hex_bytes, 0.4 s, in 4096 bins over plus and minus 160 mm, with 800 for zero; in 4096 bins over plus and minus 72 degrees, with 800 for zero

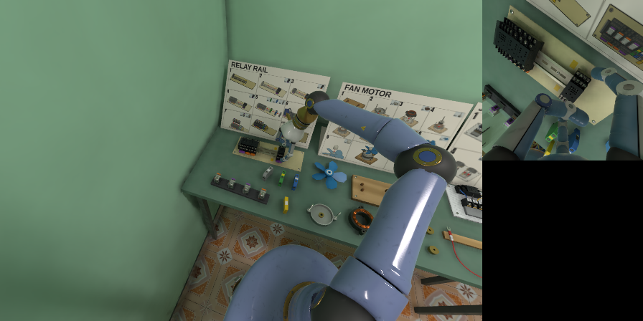R 157 631 550, -33 94 8, 90 34 -28, 80, tips 0 28 102, 50 29 147, -50 29 147. Base. Head 20 53. Camera 687, 0 80 60, 100 0 0

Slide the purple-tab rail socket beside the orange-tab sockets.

8077FE8A18008008006F8800800800800800800800800800800800800800800
